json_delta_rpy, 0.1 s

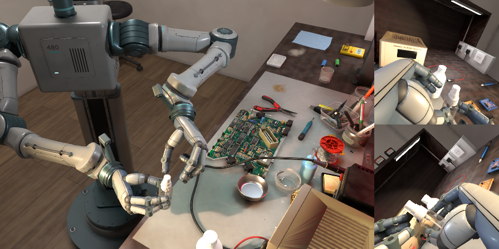R 605 288 109, 12 99 0, 99 -12 -1, 24, tips 15 28 122, 24 68 123, 5 66 123, -8 29 65, -17 31 56. L 578 316 149, 68 -48 -55, -63 -77 -11, 36, tips 15 -22 122, 24 -73 123, 6 -73 123, -9 -31 78, -19 -32 70. Camera 1054 306 694, -76 6 -65, 7 100 0

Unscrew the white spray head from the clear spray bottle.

{"right": {"position": {"x": -0.3, "y": 0.1, "z": -0.5}, "rotation": {"roll": 0.5, "pitch": -0.3, "yaw": -3.7}, "grip": 0.09}, "left": {"position": {"x": 4.5, "y": -4.4, "z": -0.2}, "rotation": {"roll": 0.2, "pitch": -0.3, "yaw": 3.2}}}
